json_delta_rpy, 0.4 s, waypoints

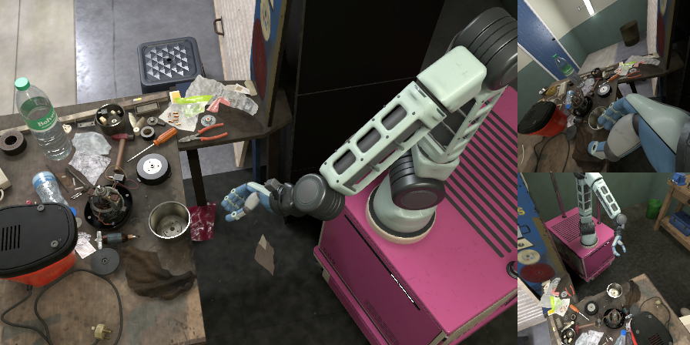R 742 -167 253, 89 -12 -45, -31 -88 -36, 29, tips 12 19 105, 18 60 105, 3 60 105, -10 61 102, -23 63 92. Camera 973 343 1274, -28 -46 -84, -85 52 0

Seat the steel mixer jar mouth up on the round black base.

{"arm": {"position": {"x": 29.6, "y": -89.2, "z": -90.2}, "rotation": {"roll": -3.5, "pitch": 8.2, "yaw": -23.8}, "grip": 0.35, "thumb": {"thumb_x": -0.2, "thumb_y": 0.0, "thumb_z": 0.1}, "index": {"index_x": 0.0, "index_y": -0.4, "index_z": -0.1}, "middle": {"middle_x": 0.0, "middle_y": 0.3, "middle_z": 0.5}, "ring": {"ring_x": 0.0, "ring_y": -0.1, "ring_z": 0.0}, "little": {"little_x": 0.0, "little_y": 0.4, "little_z": 0.2}}}
